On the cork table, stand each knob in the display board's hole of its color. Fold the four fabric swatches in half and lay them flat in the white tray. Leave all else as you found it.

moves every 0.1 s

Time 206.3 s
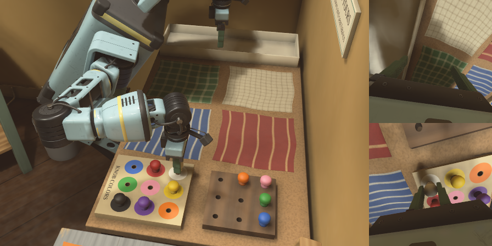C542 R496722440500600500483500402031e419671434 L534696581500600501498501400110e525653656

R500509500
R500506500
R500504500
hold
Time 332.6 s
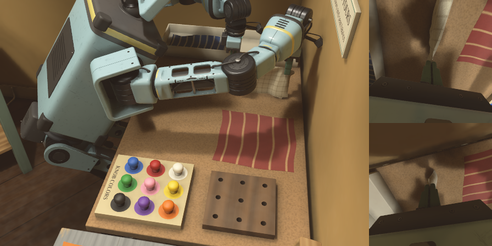C542 R593710539500600500482500402002e541669484 L544706551500600500483500402002e504663615

hold
B500501500
B502506500
B506513500
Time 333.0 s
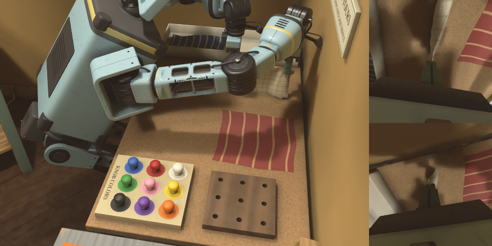C542 R593710540500600500482500402002e541669485 L544706552500600500482500402002e504663616

L500500502 B510520500
B513525500
B515529500
B516531500
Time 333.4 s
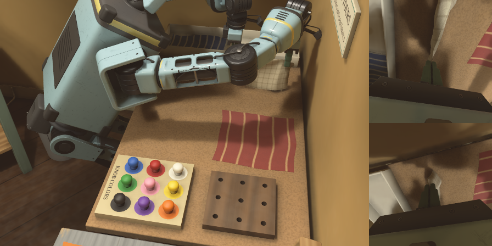C542 R595710553500600500482500402002e543669496 L547706565500600500483500402002e506663627

B515532500
B514530500
B512525500
B510518500
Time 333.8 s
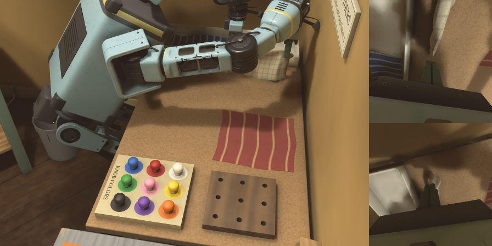C542 R597710567500600500482500402002e545669511 L549706579500600500483500402002e509663642

B506512500
hold
hold
B500500500
